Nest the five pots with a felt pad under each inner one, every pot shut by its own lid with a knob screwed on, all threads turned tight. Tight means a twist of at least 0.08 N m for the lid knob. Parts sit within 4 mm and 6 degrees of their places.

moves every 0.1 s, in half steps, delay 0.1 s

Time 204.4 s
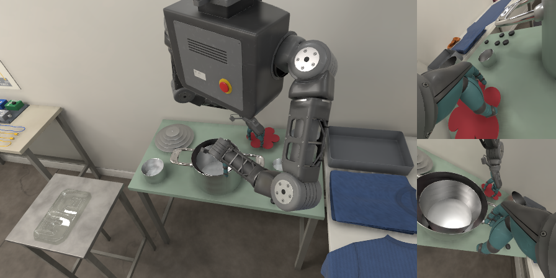C545 R500740434492599487552515584057t515511624i521583626m504583625r488583621e542659349 L538780511500600500428500569043t515493625i515414626m506456574r490460566e456678504

L500520500t500496500i500505500
L500514500t500490500i500511500
Lt500497500i500504500
L500504500t500497500i500505500
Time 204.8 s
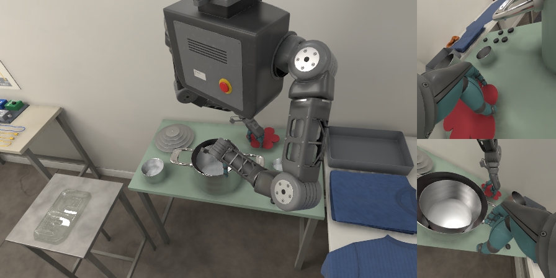C545 R501740434492599487552515584057t515511624i521583626m504583625r488583621e542659349 L538783511500600500428500569033t515487625i515421626m506456574r490460566e458679504

Lt500498500i500506500
L500502500i500505500
Lt500497500i500506500
Lt500499499i500503499
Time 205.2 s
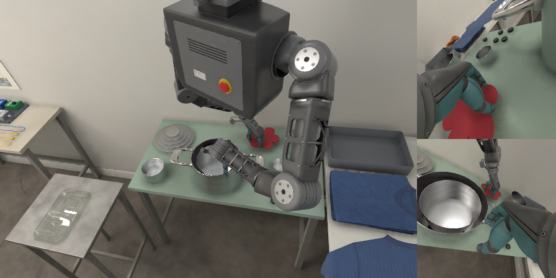C545 R501740434492599487552515584057t515511624i521583626m504583625r488583621e542659349 L538783511500600500428500569031t515486625i515425626m506456574r490460566e458679504

Lt500494499i501508498m500500499r500500499
Lt500489499i501512498m500500497r500500497
Lt500486499i501513498
Lt501486498m500500497r500500497
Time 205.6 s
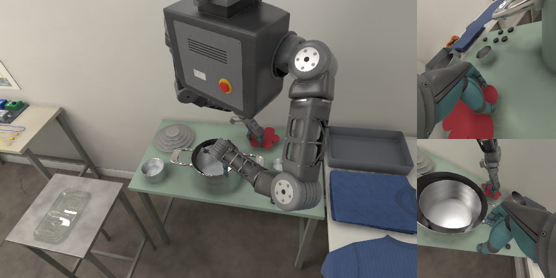C545 R501740434492599487552515584057t515511624i521583626m504583625r488583621e542659349 L538783511500600500428500569029t515485624i515427625m506456572r490460564e458679504

Lt501485498i501514497m500500497r500500497
Lm500500497
Lt501486498m500500497r500500497
hold
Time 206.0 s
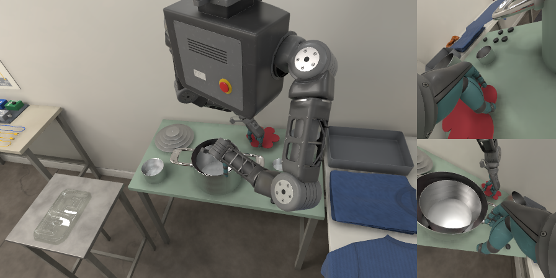C545 R501740434492599487552515584057t515511624i521583626m504583625r488583621e542659349 L538783511500600500428500569028t515485624i514427625m506456568r490460560e458679504

L499500497m500500497r500499497
R502500494 L486498485
R502500486 L471494472
R503500478 L465480466m500499497r500499498
R504500474 L470462469
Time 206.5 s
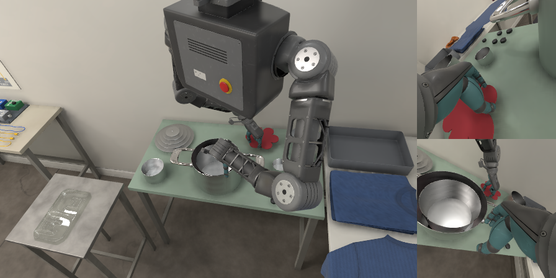C545 R501740432492599487552515584057t515511624i521583626m504583625r488583621e543658347 L534782508500600500428500569028t515485624i514427625m506456565r490459558e452678502

R506500468 L483430482
R507500464 L490404493r500499499
R509500459 L496388499
R510500457 L497386501500502500500e446478510
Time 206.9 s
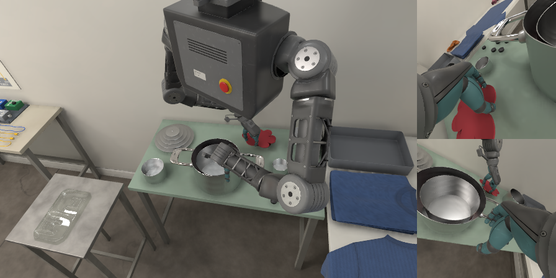C545 R502740426492599487552515584057t515511624i521583626m504583625r488583621e547655343 L531767504500600500428500569028t515485624i514427625m506455563r490457556e440674503

R509500452 L496386499498504499500e455478511
R509500452 L494384498498508499500e461478517
R511500453 L483382495500520500500
R509500452 L470380488499534502500
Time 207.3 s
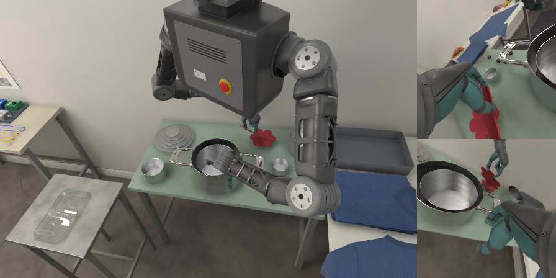C545 R504740417492599487552515584057t515511624i521583626m504583625r488583621e552651339 L530744504500600500431500572027t515484624i514428625m506455563r490457556e431669506

R509500452 L457380482497548501500
R509500452 L450382480497560501500
R511500453 L437396474499574504500e495470561
R510500451 L426416468499588504500e507476557
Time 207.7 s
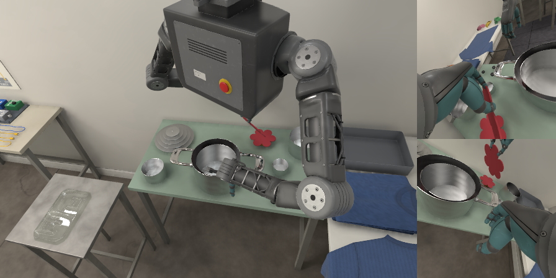C545 R506740407492599487552515584057t515511624i521583626m504583625r488583621e557646335 L521720500499600500459500591027t515484624i514428625m506455563r490457556e427662519

R509502452 L416448460499600504500e514484549
R508502454 L408476460501608504500e520490542
R509500459 L404494459500610506500t499487498e522496530
R508498461 L404500459501612504500e521500519
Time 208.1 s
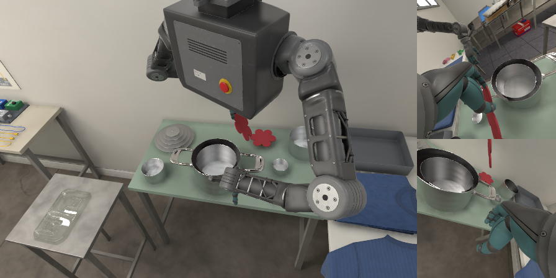C545 R508741398492599487552515584057t515511624i521583626m504583625r488583621e561642333 L504711492497600503526498596027t515484624i514428625m506455563r490457556e429660527

R506500468 L406502459501612504500e520506511
R505500472 L407502457503610503500e519508506
R504500480 L420504462503596503500e527502521
R503500484 L436504471501576503500e538494538
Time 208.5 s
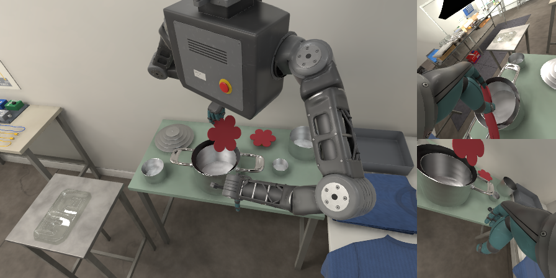C545 R510740392492599487552515584057t515511624i521583626m504583625r488583621e564640332 L486711484497600507585499552027t514484624i514428625m506455563r490457556e433660530

R502502492 L463504486501544503500e533494534
L485502495499518502500
hold
R500500500
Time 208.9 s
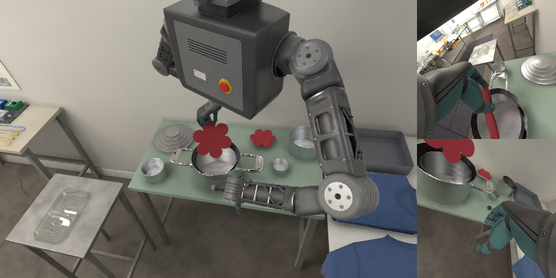C545 R510741390492599487552515584057t515511624i521583626m504583625r488583621e565640332 L479711481498600509596500527027t514484624i514428625m506455563r490457556e437659534

hold
hold
L505522483e520508502
L510546470t502487498e544516506
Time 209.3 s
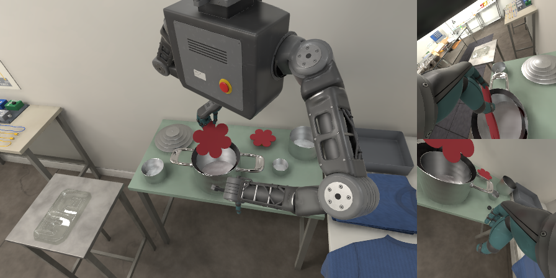C545 R510741390492599487552515584057t515511624i521583626m504583625r488583621e565640332 L479712481497600508596500527027t514484624i514428625m506455563r490457556e438660534

L512570462e561518511
L510584470e555518505
L506598481e537518495
L503606490
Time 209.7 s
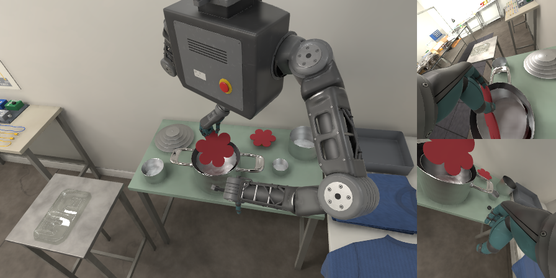C545 R510741390492599487552515584057t515511624i521583626m504583625r488583621e565640332 L482727475497600509596500527027t515484624i514428625m506455563r490457556e449664535

L499610496
L501608498
L498594506
L496576513
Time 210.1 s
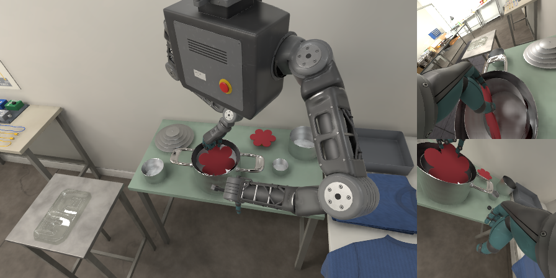C545 R510741390492599487552515584057t515511624i521583626m504583625r488583621e565640332 L482748474497600509596500527027t515484624i514428625m506455563r490457556e452668531

L493558527
L490548537e486496498
L492544539e484496497
L490548530
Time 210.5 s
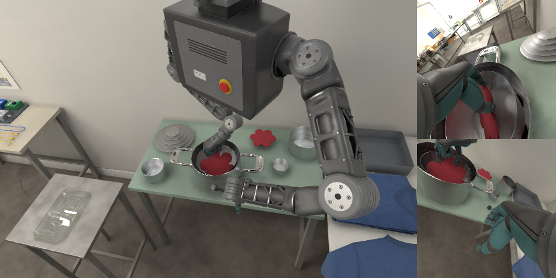C545 R510741390492599487552515584057t515511624i521583626m504583625r488583621e565639332 L480760480497600508596500527027t515484624i514428625m506455563r490457556e451667530

L495552515
L499550504
L501532496
L501512498
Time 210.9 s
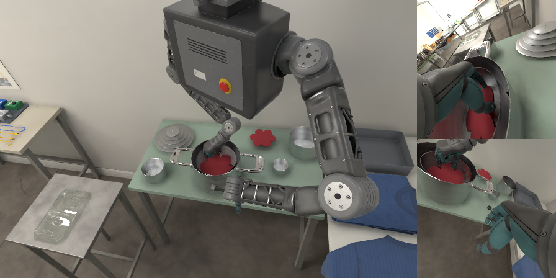C545 R510741390492599487552515584057t515511624i521583626m504583625r488583621e565640332 L479770483497600508596500527027t515484624i514428625m506455563r490457556e453669527

hold
hold
L500500500
Lt499487498
hold
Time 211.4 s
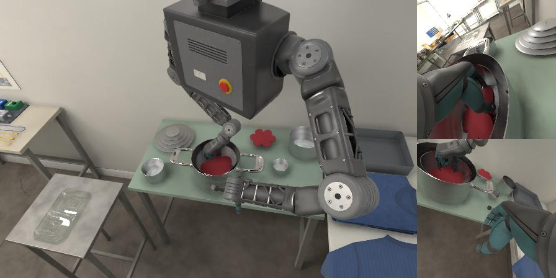C545 R510741390492599487552515584057t515511624i521583626m504583625r488583621e565640332 L479771483498600508596500527027t515484624i514428625m506455563r490457556e453669527

hold
L499518504504500501500
L495538509506498502500
L495548509508500501500
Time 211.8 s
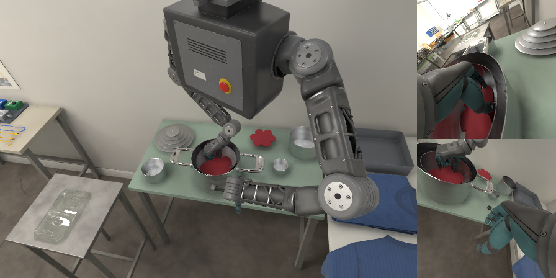C545 R510741390492599487552515584057t515511624i521583626m504583625r488583621e565640332 L479774484497599510596500528027t514484624i514428625m506455563r490457556e454671526

L496546505510500501500
L497544503511500504500
L500542500511500504500
L500534500511500504500
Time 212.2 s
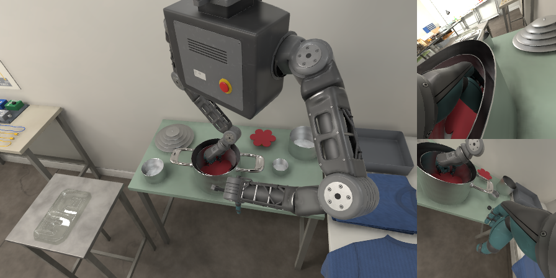C545 R510741390492599487552515584057t515511624i521583626m504583625r488583621e565640332 L478783486495598517596500528027t514484624i514429625m506455563r490457556e458674520

L501526498510500501500t501490499i502510499
L501514498506500500500t500497500i501503500
Lt500501500i500499500
Lt499503500i499497500
